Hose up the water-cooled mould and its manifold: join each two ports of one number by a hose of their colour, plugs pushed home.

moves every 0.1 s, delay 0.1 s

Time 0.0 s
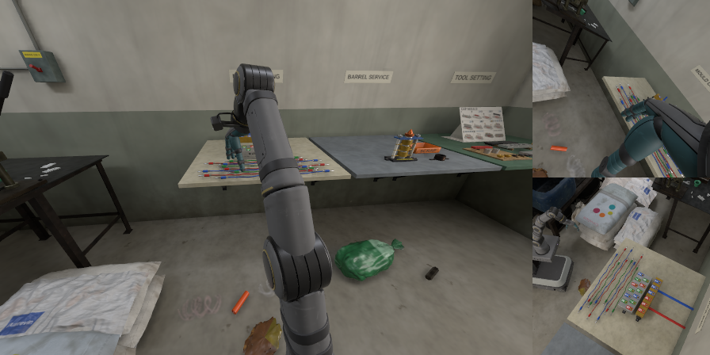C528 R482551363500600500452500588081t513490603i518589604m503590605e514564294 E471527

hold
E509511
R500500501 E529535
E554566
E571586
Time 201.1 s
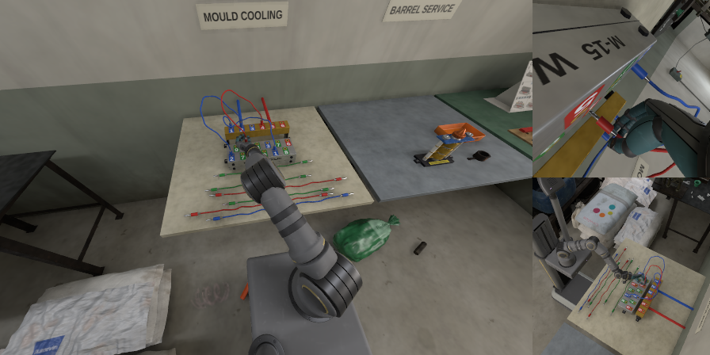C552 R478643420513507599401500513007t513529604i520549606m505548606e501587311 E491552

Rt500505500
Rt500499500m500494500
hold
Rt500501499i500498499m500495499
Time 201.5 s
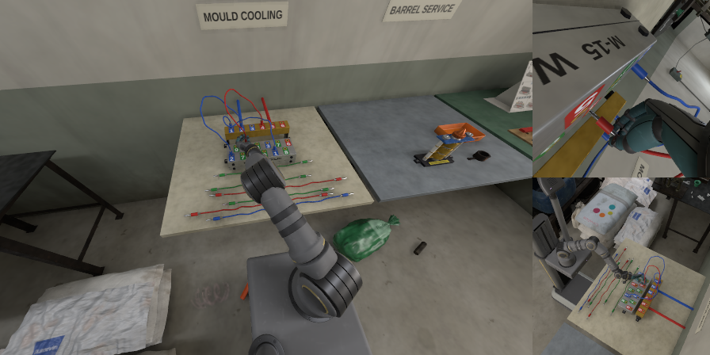C552 R478643420513507599401500513003t513531605i520549606m506544606e501587311 E491552

Rt501516495i499493498m499494496
Rt502523491i498490496m498492493
Rm498492494
hold
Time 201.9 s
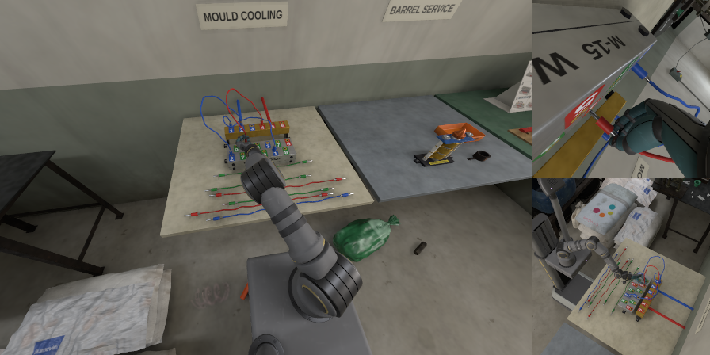C552 R478643421513507599401500513000t512533604i520547605m505542606e501587311 E491552

Rt503518493m502493496
R500501501
R500503501t503519492
R500509501i498490496m499492495
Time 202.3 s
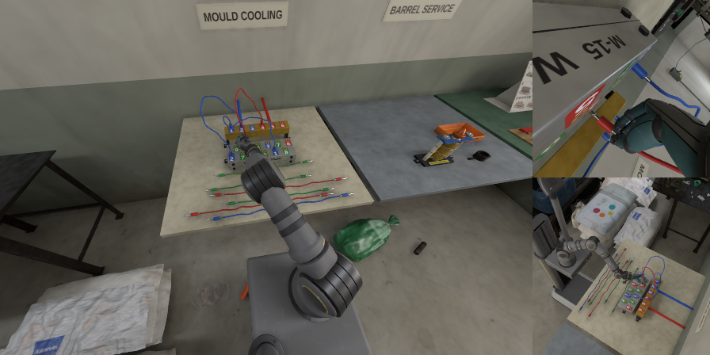C552 R478643421513507599401500513000t513535604i520547605m505541605e501587311 E491552

R500515501m498491495
R500520501t503523489i498488495m498490494
R500524501t504526486i498486494m499488493
R500528500t505529484i498485493m498487492
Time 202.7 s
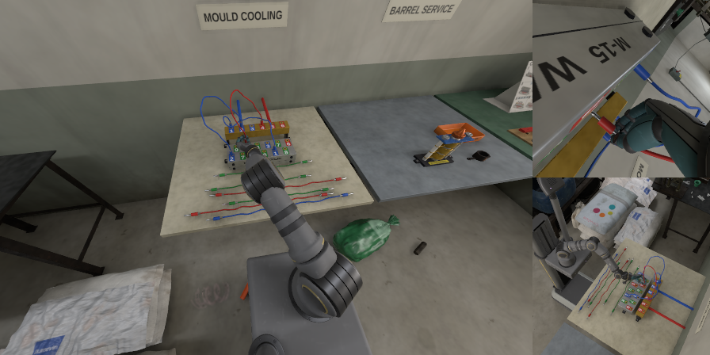C552 R478644421513506599401499513000t512535604i519547605m505541604e501589312 E491552

R499527498t506532480i497483492m499485490
R500525497t507535477i497482491m499484489
hold
R499516496497500498500
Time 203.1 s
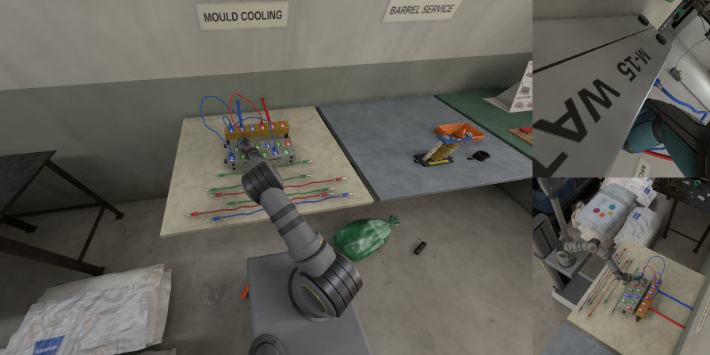C552 R478648422513505599401498513000t512536604i521546605m505541604e501592313 E491552

R499516496
hold
hold
hold
R499511496
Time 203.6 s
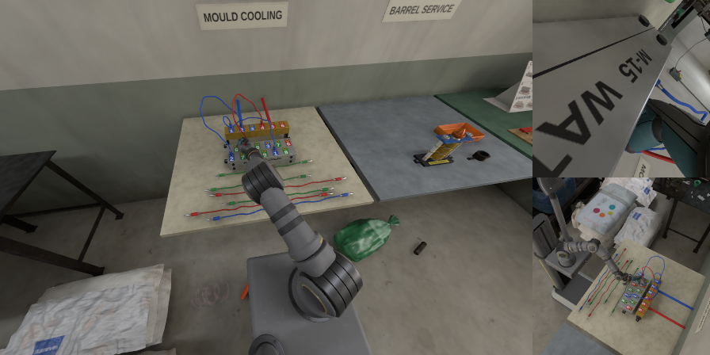C552 R478648422513505599401498513000t512536604i519546605m505541604e501592314 E491552

R499506496
R499502496
R499498496
R499497496
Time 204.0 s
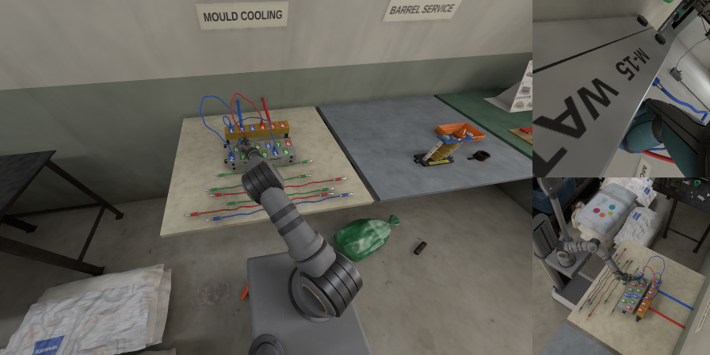C552 R478648422513507599401499513000t512536603i520547605m505541604e501591313 E491552

R498497496
Rt506533479
hold
hold
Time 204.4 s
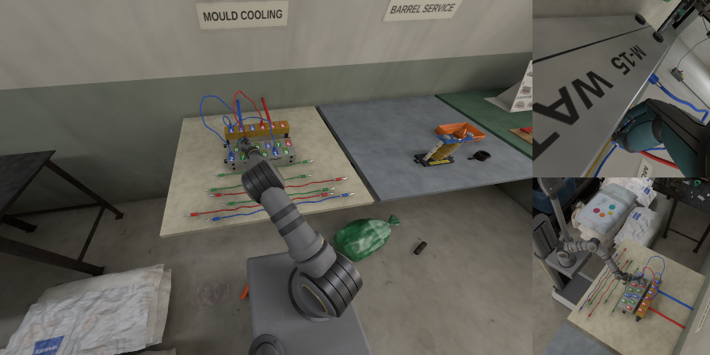C552 R478647421513508599401500513000t512538603i520547605m505540604e501590312 E491552

hold
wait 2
R498499497t505528482i496483492m499487492
R498500499t502513493i498493496m500498497
R499500500t501492500i500504499m501511501
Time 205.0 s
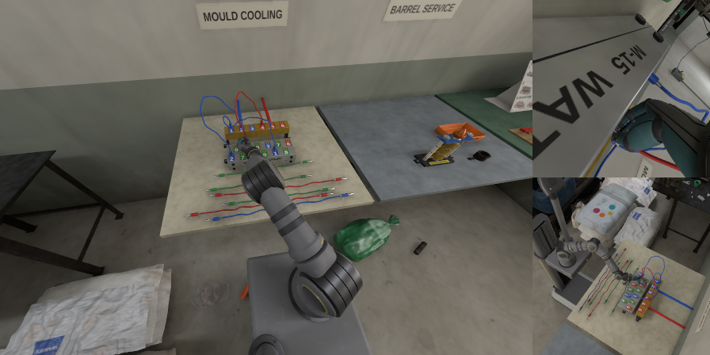C552 R479647421513508599401500513000t512538603i520548605m505540604e501590312 E491552

R500500498t500484502i501508500m501516502
R502498485t500482502i500509501m500516502
R506496470t499487502i500508501m500512501
R514493455t500495500i500502500m500503500
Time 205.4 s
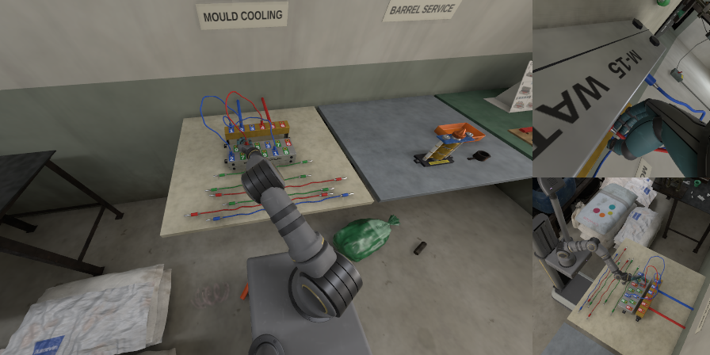C552 R479647419513508599401500513019t513524604i520556605m506556605e501589312 E491552

R522491446t499500500
R528490441t500501500m500498500
R531490441498501500500i500499500
R539492448494503501500m500499500
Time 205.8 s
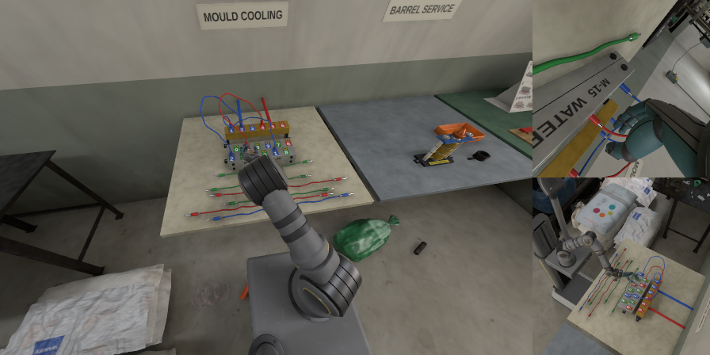C552 R487644401513508599401500513022t512522605i520557605m506557605e501578304 E491552

R548493457489505502500
R555494467484507502500
R560495474480509502500
R563496478479510502500e538469476
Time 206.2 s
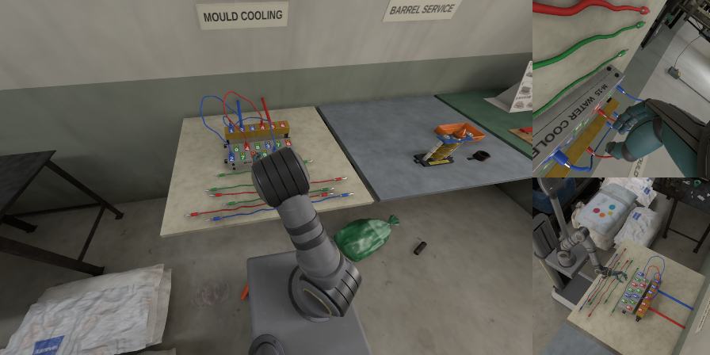C552 R503641386518521596402501518021t513522605i520556605m506556605e509565296 E491552

R565497480479510501500
R564498480479511500500
R564499481479512499500
R561500481480513498500
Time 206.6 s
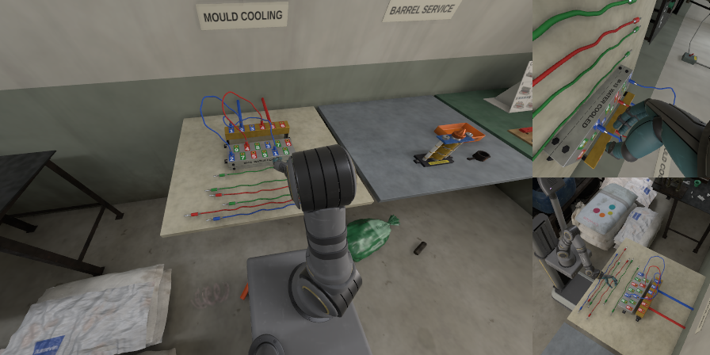C552 R525641378529544585405505529021t513522605i520556605m506556605e522555288 E491552

R558502482481515498500
R554504483481516500500
R550505485482516501500
R547506486483517503500
